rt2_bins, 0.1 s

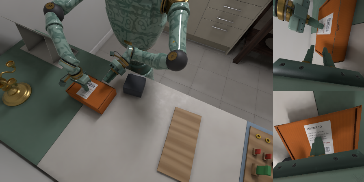R 567 -51 87, 7 16 -98, -2 -99 -16, 0. L 478 43 130, 87 -30 -38, -36 12 -92, 27. Base. Camera 786 388 803, -42 -21 -88, -46 89 1

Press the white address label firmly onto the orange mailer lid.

0 127 129 132 128 128 128 255 132 144 133 130 135 123 171 128 128 128
